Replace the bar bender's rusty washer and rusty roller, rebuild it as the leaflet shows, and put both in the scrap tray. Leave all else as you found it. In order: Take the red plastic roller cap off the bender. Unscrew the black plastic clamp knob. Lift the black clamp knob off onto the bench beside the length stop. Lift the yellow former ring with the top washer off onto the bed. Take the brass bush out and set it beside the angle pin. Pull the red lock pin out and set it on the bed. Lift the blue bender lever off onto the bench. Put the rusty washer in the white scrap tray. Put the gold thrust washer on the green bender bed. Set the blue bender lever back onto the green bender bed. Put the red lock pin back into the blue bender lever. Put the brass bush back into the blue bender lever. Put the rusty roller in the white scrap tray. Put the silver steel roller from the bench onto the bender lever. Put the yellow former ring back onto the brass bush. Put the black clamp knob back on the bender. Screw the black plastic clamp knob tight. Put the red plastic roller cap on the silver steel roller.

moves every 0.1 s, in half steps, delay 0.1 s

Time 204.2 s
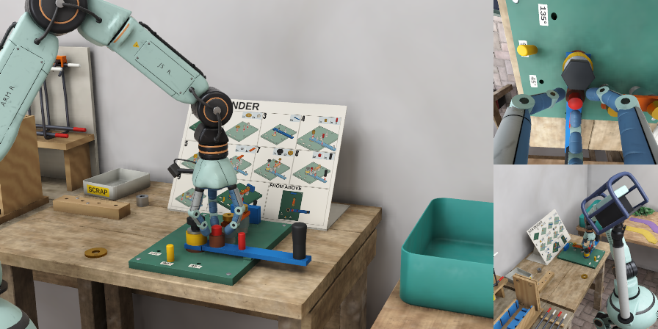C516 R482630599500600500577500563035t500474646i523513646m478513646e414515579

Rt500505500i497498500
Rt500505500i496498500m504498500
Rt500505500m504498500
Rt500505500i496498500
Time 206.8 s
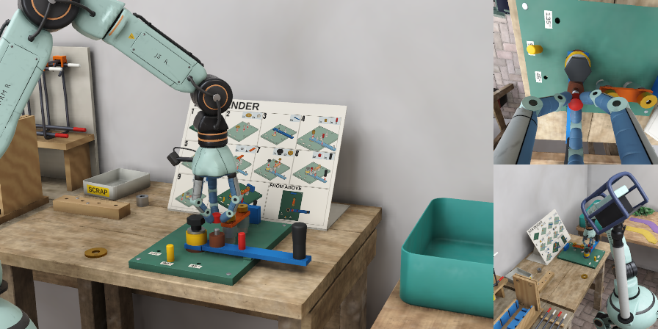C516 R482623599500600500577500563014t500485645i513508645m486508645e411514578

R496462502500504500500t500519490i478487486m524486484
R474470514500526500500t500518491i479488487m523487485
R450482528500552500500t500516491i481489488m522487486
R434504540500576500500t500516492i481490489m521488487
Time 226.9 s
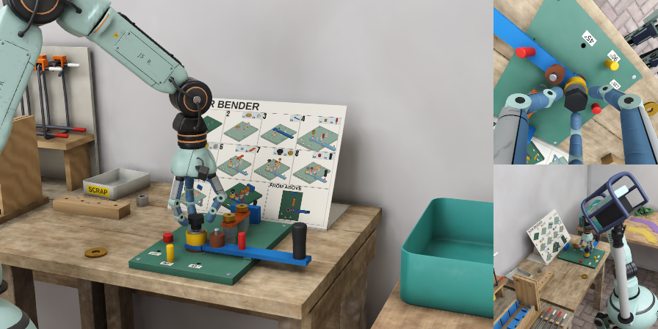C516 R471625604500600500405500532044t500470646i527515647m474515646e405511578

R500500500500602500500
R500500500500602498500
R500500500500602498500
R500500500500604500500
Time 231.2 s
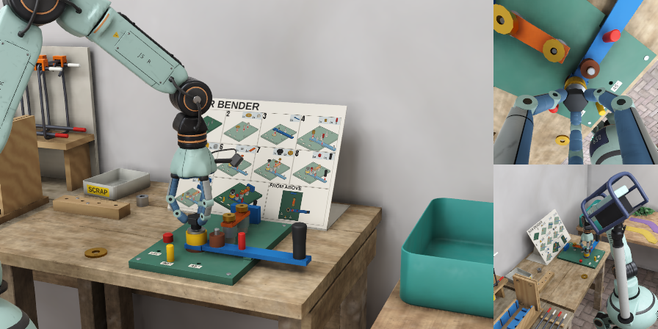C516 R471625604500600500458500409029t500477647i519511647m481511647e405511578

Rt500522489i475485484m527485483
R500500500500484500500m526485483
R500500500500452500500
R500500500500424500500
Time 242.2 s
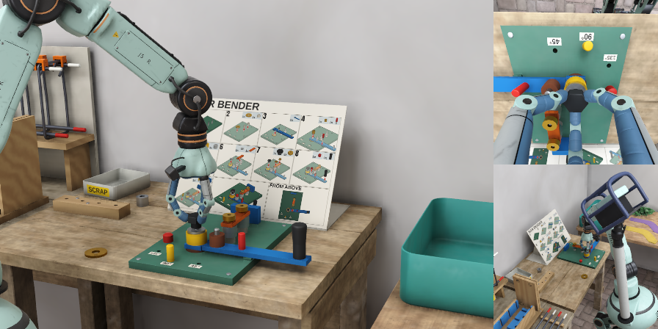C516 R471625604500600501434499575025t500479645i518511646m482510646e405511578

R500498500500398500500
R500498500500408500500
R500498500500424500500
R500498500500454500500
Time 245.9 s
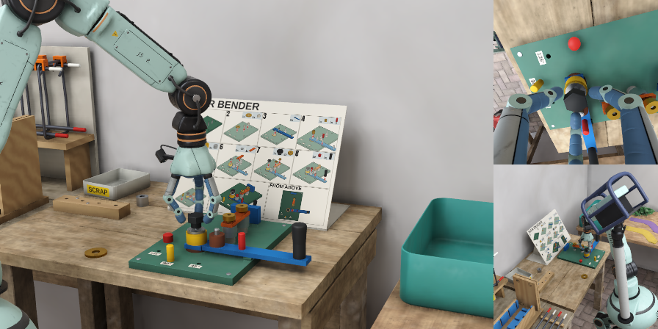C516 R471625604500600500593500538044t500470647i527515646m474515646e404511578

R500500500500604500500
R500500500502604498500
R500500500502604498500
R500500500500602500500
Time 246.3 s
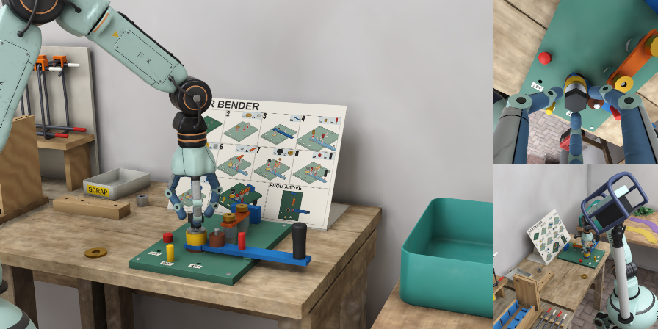C516 R471625604500600500589500454044t500470647i527515646m474515646e404511578

R500500500500602500500
R500500500500602498500
R500500500500602498500
R498500500500602500500
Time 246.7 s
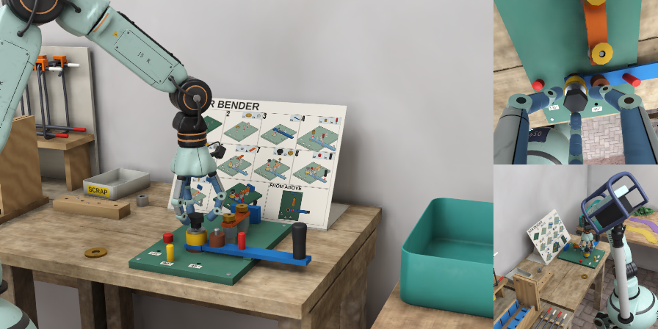C516 R471625604500600500531500405044t500470647i527515646m474515646e404511578

R500500500500598500500
R500500500500586500500
R500500500500562500500
R500500500500528498500
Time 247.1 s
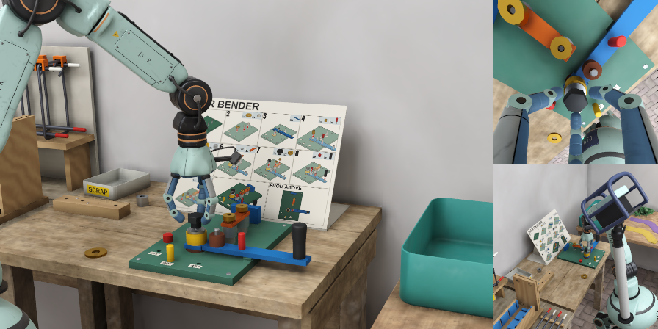C516 R471625604499600500464500407044t500470647i527515646m474515646e404511578

R500500500500506498500
R500500500500500500500
R500500500
Rt500506500i496498500m504498500
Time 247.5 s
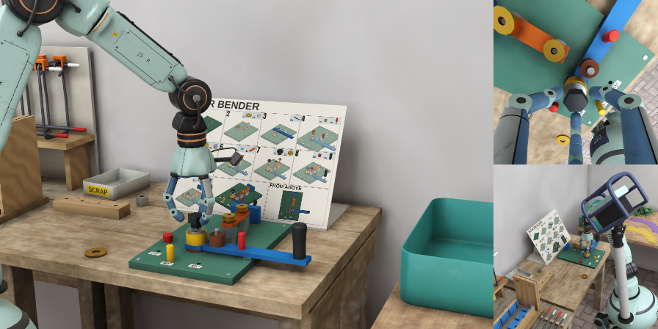C516 R471625604500600500458500409044t500470647i527515646m474515646e404511578

hold
Rt500506500m504498500
Rt500506500i496498500m504498500
Rt500506500i496498500m504498500
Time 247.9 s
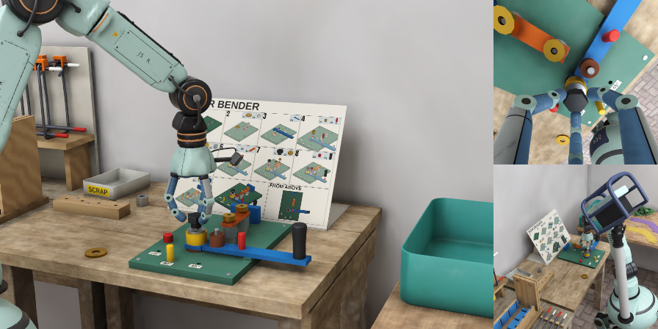C516 R471625604500600500458500409035t500476647i523513646m477513646e404511578

Rt500501499i496498500m504498500
Rt500500499i496498500m504497500
Ri499499500m501499500
Rt500511497i491495496m509495496
Rt500519492i482490490m518490490
Rt500525488i475486484m525485484
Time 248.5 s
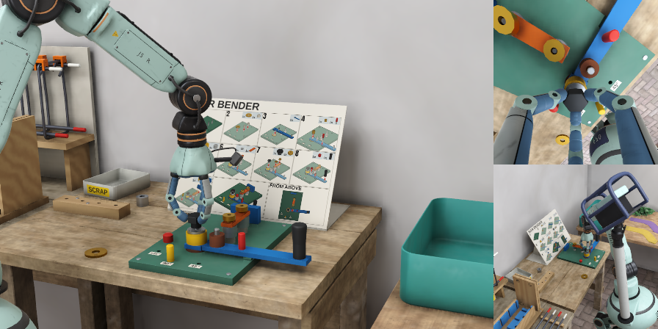C516 R471625604500600500458500409029t500477647i520511646m481511647e404511578

Ri475485484
R500498498500482500500t500522489i476485485
R500498498500452500500
R500498498500426500500
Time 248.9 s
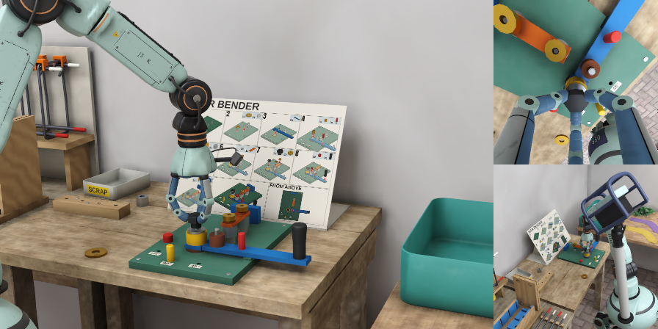C516 R471625604500600500463500407025t500480646i518511646m482511646e404511578

R500498500500406500500
R500498500500398502500
R500498498498398502500
R500498498498396500500
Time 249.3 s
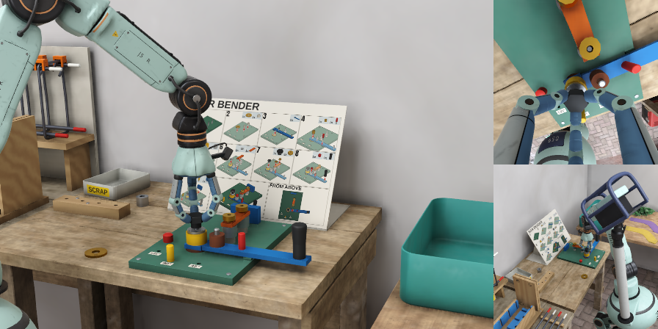C516 R471625604500600500526500404025t500480646i518511646m482510646e404511578

R500498500500396500500
R500498500500396500500
R500498498500398500500
R500498500500398500500
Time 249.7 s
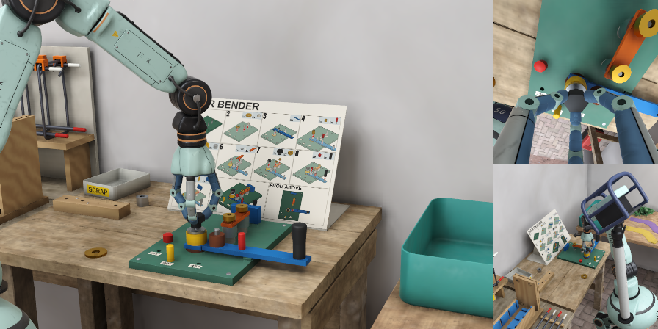C516 R471625604500600500587500450025t500480646i518511646m482510646e404511578

R500498500500398502500
R500498500498396500500
R500498500498398500500i478484485m525486484
R500498500500398500500
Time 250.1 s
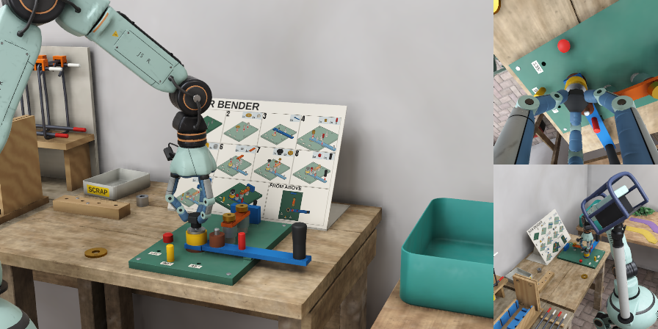C516 R471625604500600500597500525025t500480646i518511646m482510646e404511578

R500498500500396502500
R500498500500398500500
R500498500500396500500
R500498500498398500500
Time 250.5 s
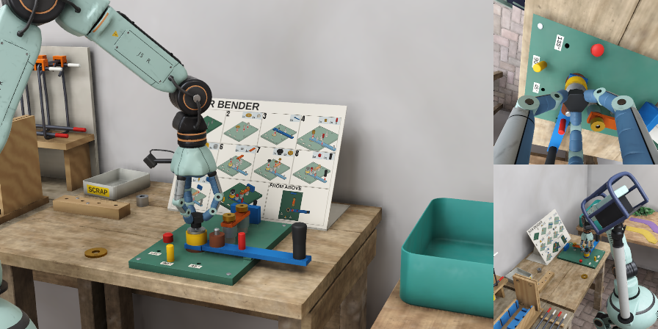C516 R471625604500600500552500586025t500480646i518511646m482511646e404511578

R500498500498398500500
R500498500500398502500
R500498500500398502500
R498498500500396500500
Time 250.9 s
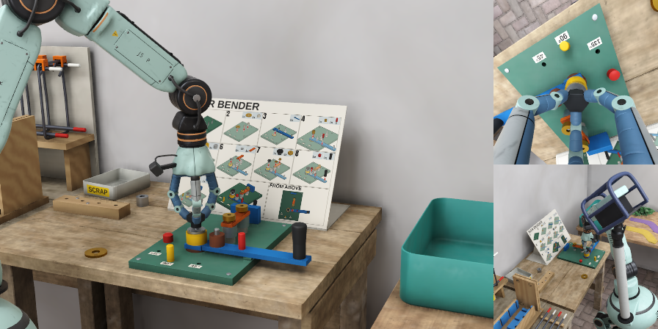C516 R471625604500600500477500597025t500480646i518511646m482511646e404511578

R498498500500396500500
R498498500500400500500
R498498500500400500500
R498498500498402500500
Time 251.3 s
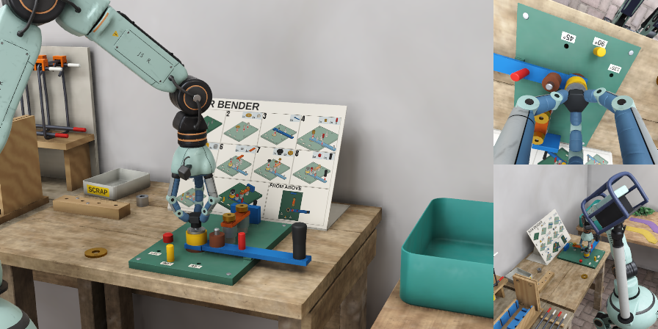C516 R471624604500600500416500554025t500480646i518511646m482511646e404511578

R498498500498414500500
R500498500500438502500
R500496500500472502500
R500494500500494500500
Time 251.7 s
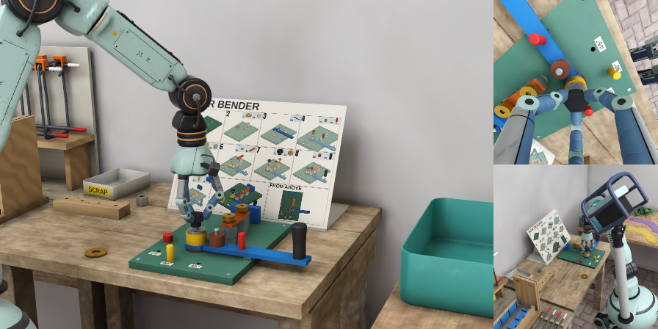C516 R471624604500600500400500494025t500480646i518510646m482511646e404511578

hold
hold
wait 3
R500502500m523484484
hold
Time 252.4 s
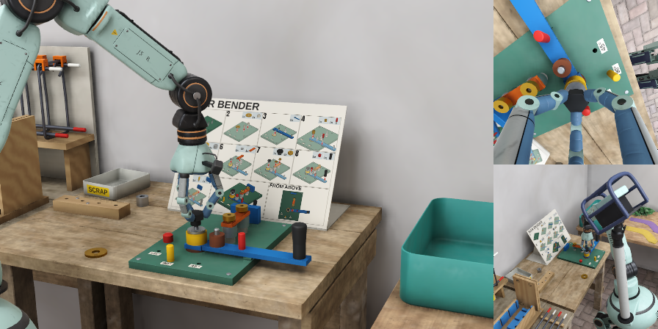C516 R471623604500600500400500491025t500480646i519510646m482511646e404511578

hold
hold
R500482502
R500466510500502500500
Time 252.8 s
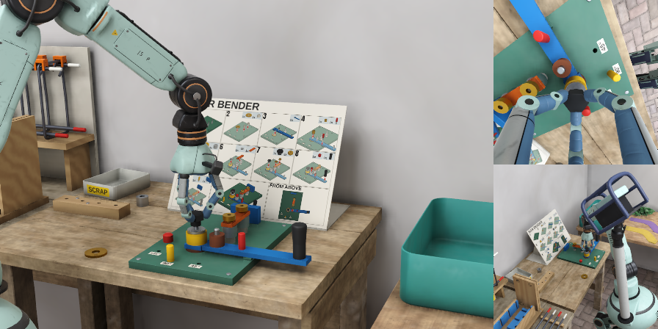C516 R471623604500600500400500491025t500480646i518510646m482511645e404511578

R502472538500510500500
R504490570500520500500
R504508590500528500500
R504522594500532500500
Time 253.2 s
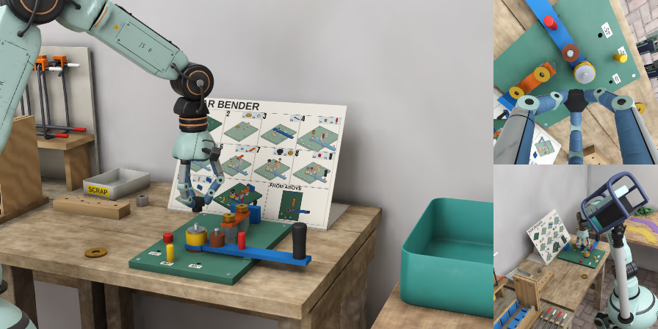C516 R471619615500600500400500502025t500480646i518510646m482511645e403511579

R504532594502534500500
R506536592502534498500
R506542584502532498500
R504546574502530500500
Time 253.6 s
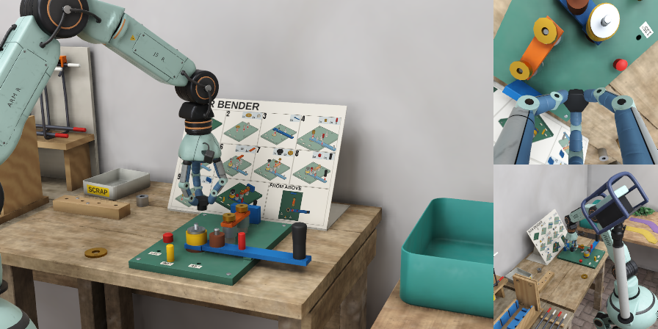C516 R472626635500600499404500527025t500480646i518510646m482511645e410518589

R502544550502524500500
R500540528502516500500
R500530512502508500500
R500518504
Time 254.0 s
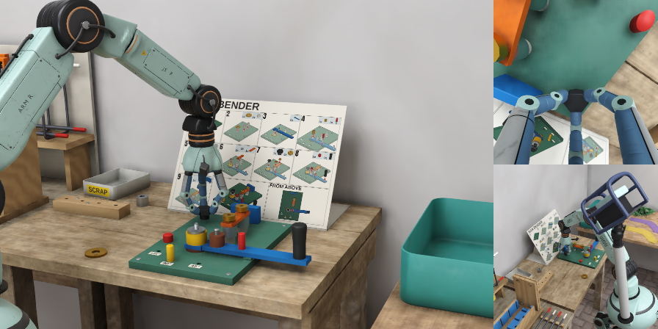C516 R472636645500600500409500542025t500480646i518510646m482511645e415526597

R500508500
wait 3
Rt500511496i488492494m512492494
Rt500501500i499500500m501500500
Rt500498500i502501500m498501500
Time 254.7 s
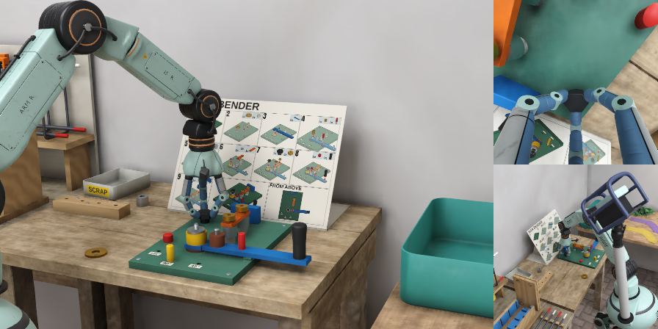C516 R472637645500600500409500542026t500479647i519510646m482511646e416527598

Rt500496500i503502500m497502500
Rt500489499i509505500m491505500
Rt500485499i513507500m487507500
Rt500489500i509505501m490505501
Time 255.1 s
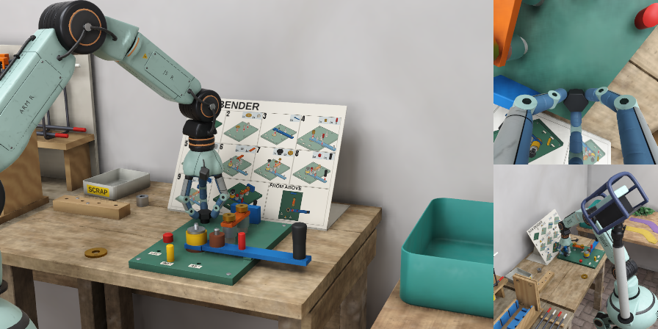C516 R472637645500600500409500542035t500474647i522513646m478513646e416527598

Rt500495500
hold
hold
R500496500
R500488500
